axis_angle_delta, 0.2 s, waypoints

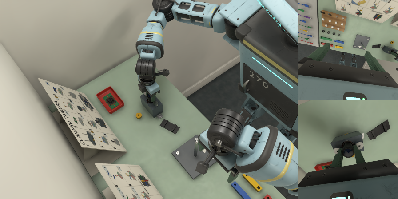R 399 -374 109, 0 0 -100, 5 100 0, 33. L 485 116 405, 0 0 -100, 0 -100 0, 110. Base. Camera 761 294 1208, -26 -50 -83, -81 58 -9

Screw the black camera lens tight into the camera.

right position: 0.0 0.0 0.0; rotation: 0.00 0.00 -1.00 27.0; gripper: 2.1
left position: 0.0 0.0 0.0
base: 0.0 0.0 0.0
